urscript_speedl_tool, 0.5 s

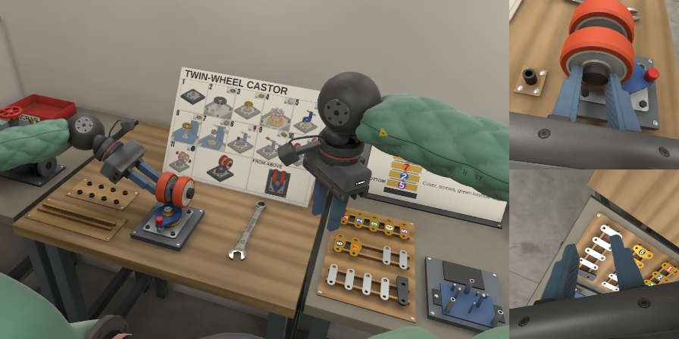R 148 442 529, 0 100 0, -46 0 89, 34. L -201 584 784, 82 51 -26, -31 0 -95, 25. Base. Camera 665, 3 56 83, 100 -6 0

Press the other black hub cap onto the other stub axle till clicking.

speedl(in_tool([0.000, 0.000, 0.000, 0.00, 0.00, 0.00]), a=5) # right
rq_move(176) # right
speedl(in_tool([0.000, 0.000, 0.000, 0.00, 0.00, 0.00]), a=5) # left
rq_move(163) # left
set_base([0.000, 0.000, 0.000])
